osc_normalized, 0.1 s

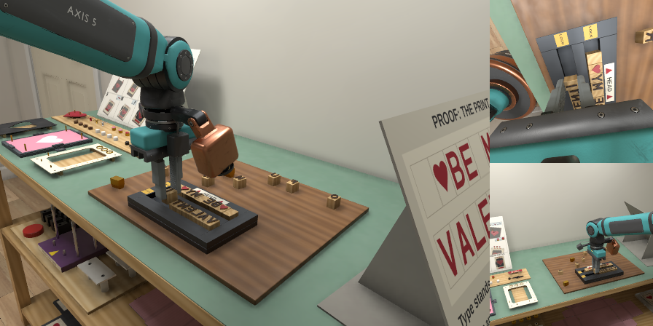R 689 -5 61, 0 0 -100, 95 -33 1, 23. Camera 192 -351 351, 86 34 -37, 38 -92 3

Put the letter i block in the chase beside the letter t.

[0.000, 0.000, -0.013, 0.000, 0.001, 0.013, 1.00]
